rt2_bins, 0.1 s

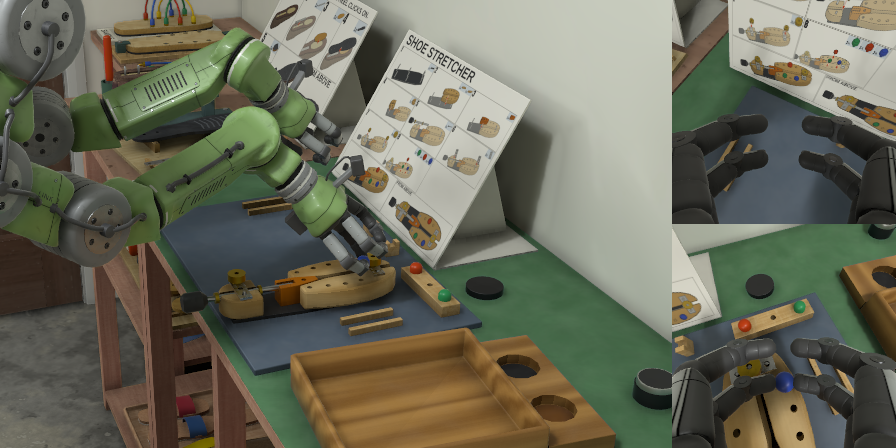R 572 -90 87, 66 -26 -71, -37 -93 0, 11, tips 19 -14 131, 18 14 131, -18 15 131, -18 -15 131. L 608 207 139, 61 26 -74, 40 -92 0, 28, tips 18 22 130, 18 -21 130, -18 -22 131, -18 22 131. Base. Camera -99 -1367 816, 39 82 -43, 91 -42 2

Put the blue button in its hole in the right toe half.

0 128 128 128 128 128 128 231 128 128 128 128 128 128 128 128 128 128 128 128 128 128 128 128 128 128 199 128 128 128 128 128 128 128 128 128 128 128 128 128 128 128
